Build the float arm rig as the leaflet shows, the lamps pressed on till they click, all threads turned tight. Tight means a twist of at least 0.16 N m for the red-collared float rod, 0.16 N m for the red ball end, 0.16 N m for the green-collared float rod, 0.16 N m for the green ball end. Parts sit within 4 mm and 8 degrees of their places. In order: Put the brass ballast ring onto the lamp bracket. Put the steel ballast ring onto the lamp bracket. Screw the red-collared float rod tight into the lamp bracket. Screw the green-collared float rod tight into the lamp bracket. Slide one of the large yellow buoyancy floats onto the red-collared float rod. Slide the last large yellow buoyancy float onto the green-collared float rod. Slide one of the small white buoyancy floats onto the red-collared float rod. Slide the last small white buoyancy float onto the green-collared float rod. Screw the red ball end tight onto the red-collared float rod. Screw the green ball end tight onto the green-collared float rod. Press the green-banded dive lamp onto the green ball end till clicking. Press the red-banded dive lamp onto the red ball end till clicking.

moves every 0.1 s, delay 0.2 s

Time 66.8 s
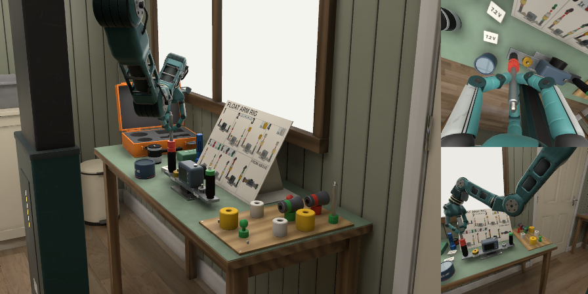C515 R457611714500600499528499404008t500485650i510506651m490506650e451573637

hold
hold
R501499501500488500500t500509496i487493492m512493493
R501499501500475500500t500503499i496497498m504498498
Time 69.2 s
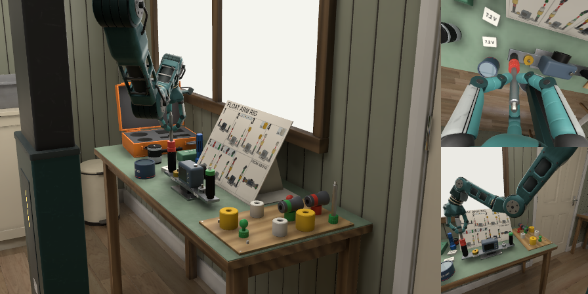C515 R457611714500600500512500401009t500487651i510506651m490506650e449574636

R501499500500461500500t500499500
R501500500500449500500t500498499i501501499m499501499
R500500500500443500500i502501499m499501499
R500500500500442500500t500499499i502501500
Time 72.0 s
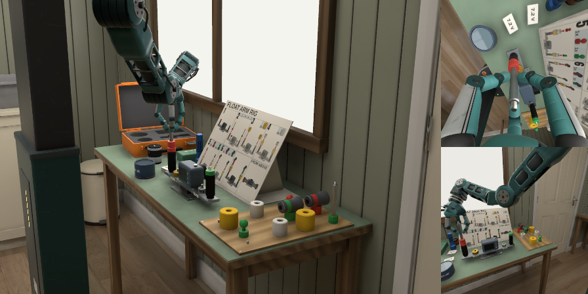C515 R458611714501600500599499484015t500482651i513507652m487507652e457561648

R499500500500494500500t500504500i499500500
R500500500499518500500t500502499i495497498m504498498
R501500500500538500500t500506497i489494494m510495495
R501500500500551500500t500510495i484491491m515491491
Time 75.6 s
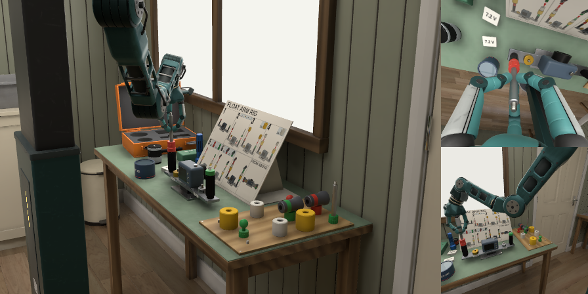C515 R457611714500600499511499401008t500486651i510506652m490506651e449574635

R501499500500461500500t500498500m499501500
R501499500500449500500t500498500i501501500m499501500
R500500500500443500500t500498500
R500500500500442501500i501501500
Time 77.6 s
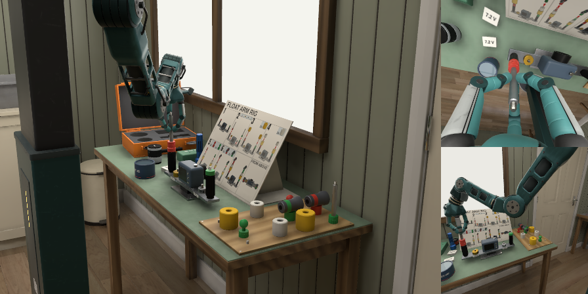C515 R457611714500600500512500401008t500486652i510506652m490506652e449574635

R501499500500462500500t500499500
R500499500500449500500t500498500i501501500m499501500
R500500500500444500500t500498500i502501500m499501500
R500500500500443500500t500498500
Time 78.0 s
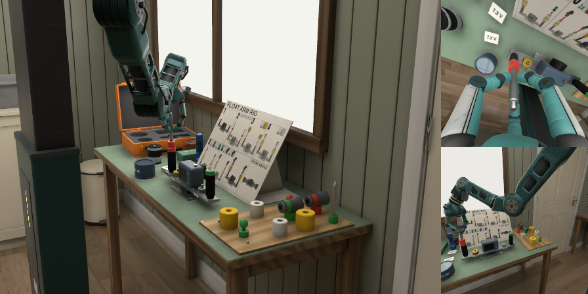C515 R458610714501600500555499416013t500484652i511507653m488507653e452571638

R500500500499443500500
R500500500499445500500t500502501i498499500m502499500
R500499500500454501500t500504501
R500499500500468501500t500504500
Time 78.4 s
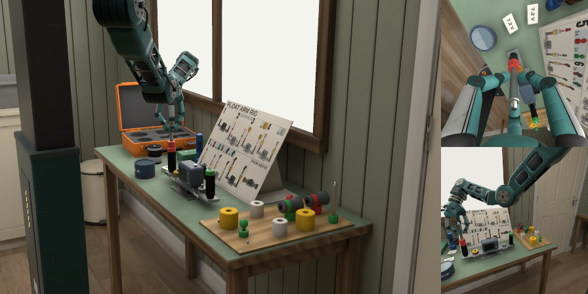C515 R458611714502600500599498484015t500482652i513507653m487507653e457561648

R500500500500494500500t500503499i495497498m504498498
R500500500500518500500t500507496i489493494m511494494
R500500500500539500500t500508495i487493492m512493493
R500500500500551500500t500509495i487492492m513493493
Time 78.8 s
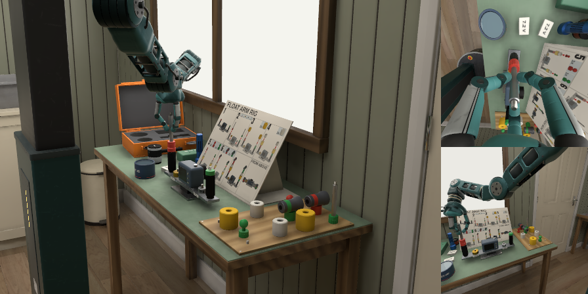C515 R457610714501600500600499504011t500485653i512507653m489506652e457557652

R500499500500556500500t500510495i486492491m513492492
R500499500501557500500t500512494i484491490m515491490
R500499500501557500500t500514493i482490488m517490488
R500499500501555500500t500515492i480489487m519489487
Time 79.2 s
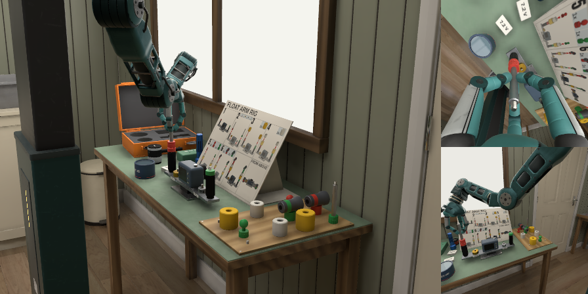C515 R457611714501600499570499428009t500486652i510506652m490506652e454570640

R500499500500546500500i480488486
R500499501500533500500
R501499501500518500500t500512493i483490489m516491489
Rt500510495i485491491m514492491
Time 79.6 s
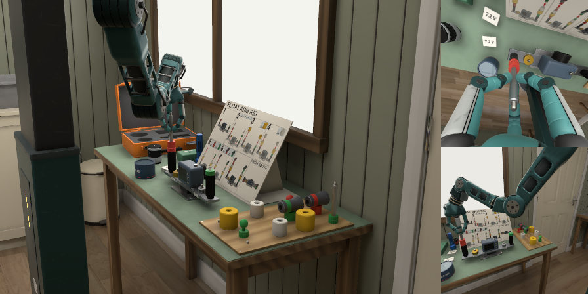C515 R457611714500600499511499401008t500486652i510506652m490506652e449574636

R501498501500501499500t500512494i483490489m516490490
Rt500514492i481489487m518489487
Ri480488486m519488487
R501499500500498500500t500511494i485491490m515491490
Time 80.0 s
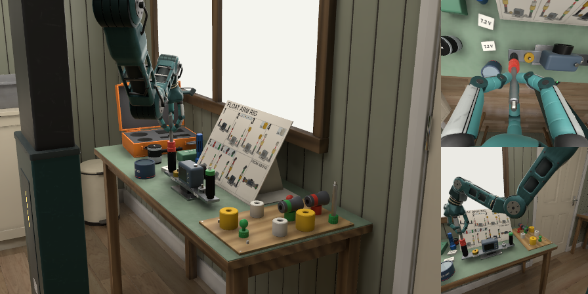C515 R457611714500600499505499400008t500486652i510506652m490506652e448574635

R501499500500488500500t500504498i495497497m505497497
R501499500500475500500t500499500i501500500m499500500
R501499500500460500500t500499500i501501500m499501500
R501499500500448500500t500498500i501501500m499501500
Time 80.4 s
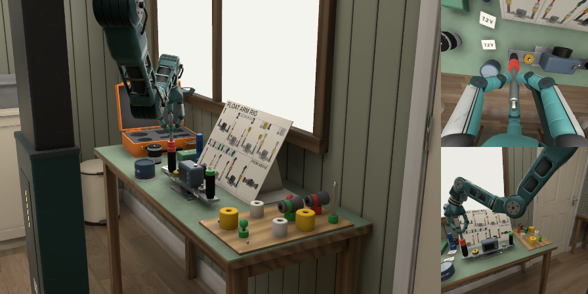C515 R457611714501600499521499402011t500485652i511506652m489506652e449574636

R501500500499442501500t500498500i502501500m499501500
R500500500499442501500
R500500500500442501500
R499500500500445501500t500502500i498499500m502499500
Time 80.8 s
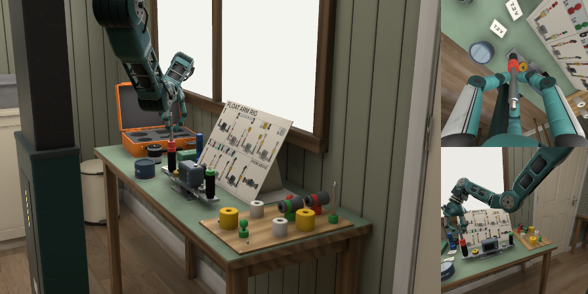C515 R458610714502600499584498446015t500482652i513507652m487507652e455567643

R499499500500454501500t500504500
R499499500500469501500
R500500500500494500500t500500501
R500500500500518500500t500512494i482490489m517490489
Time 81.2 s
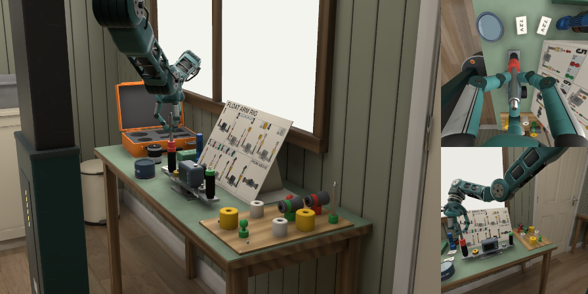C515 R457610714500600501600500509012t500485652i512507653m488507653e458557652

R500500499500538500500t500523485i470483475m530483475
R500500499500551500500t500519488i475486481m525486481
R500499499500556500500t500519488i475486481m525485481
R500498499500557500500t500523486i471484477m529483476
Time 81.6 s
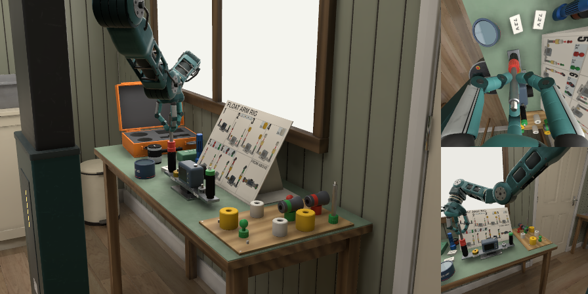C515 R458611715501600500593499463008t500487651i510506651m490506651e456565645

R500498499500557500500t500527481i466481469m534480468
R500498500501555500500t500528481m535480468
R500498500501546500500
R500498500501533499500t500522486i473484478m527484478
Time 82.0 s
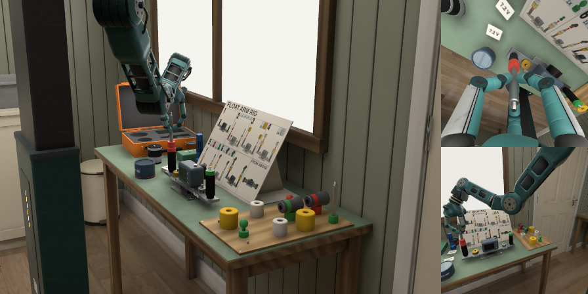C515 R457611714500600499537499407007t500487651i510506651m491505651e451573637

R501498501501508499500t500508496i490494494m510494494
R500498501500483500500t500499500i501500500m500500499
R500499501500462500500i501501500m499500500
R500499501500449500500t500499499i502501500m499500499
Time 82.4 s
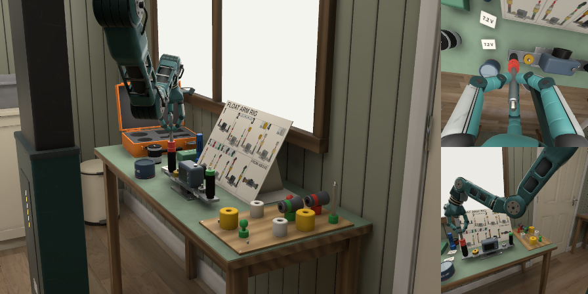C515 R457611714500600499522499402010t500485652i510506651m489506652e449574636

R500500500500444500500
R500500500499443501500
R500500500499443501500
R500499500500445501500t500497502i500500501m500500502
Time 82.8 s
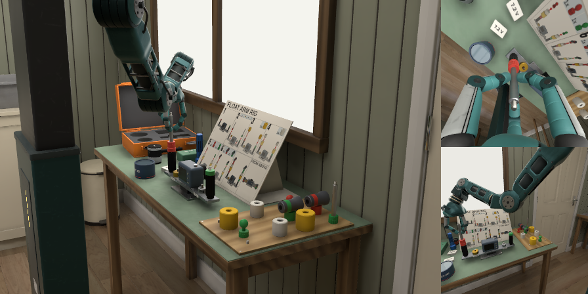C515 R458611714501600500584499446013t500484651i512507651m488507651e455567643

R500499500500454501500i502501501m501499502
R500500500500468501500m502499501
R499500500500489500500t500501500i499499500m501499500
R500499500500509500500t500516493i481489489m518490488
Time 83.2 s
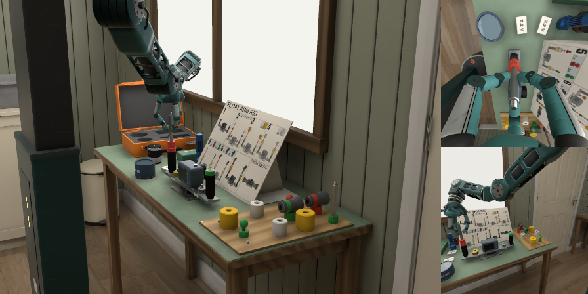C515 R457610714500600500600500509016t500481653i513508652m488507653e458556652

R500500500500531500500t500529483i466480472m533481471
R500500500500548500500t500533475i459476457m541477456
R500499500500556499500t500530478i462478462m538478461
R500499499500557500500
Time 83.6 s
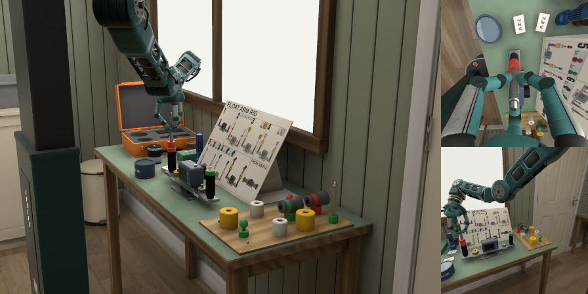C515 R458611715501600500596499472007t500487650i509505651m491505651e457563647

R499499501501558500500t500532476i462478460m537478460
R500499503501555499500m535480463
R501499506501542499500m532482466
R503498508502526499500m529483470
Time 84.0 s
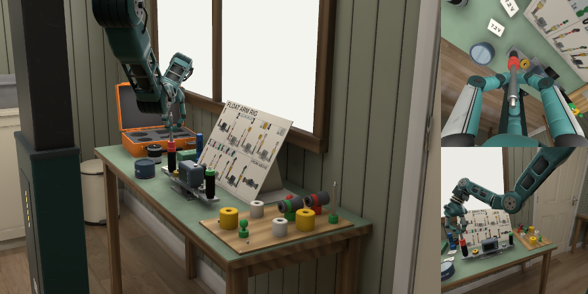C515 R457611712499600498546499411003t500484651i509505651m498501648e451572637

R505498508502512499500m530483465
hold
hold
R506498508501511499500
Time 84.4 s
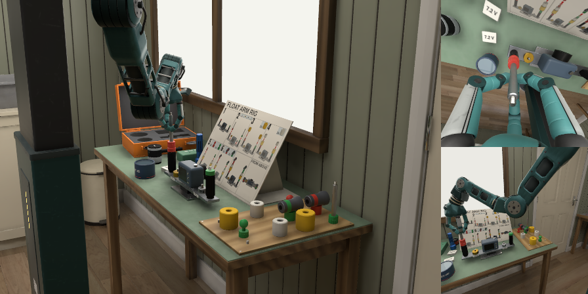C515 R456611712499600499525499403001t500485650i509505651m499501647e449574635

R506498508501520499500
R507498508501516499500
R508498507501507498500
hold
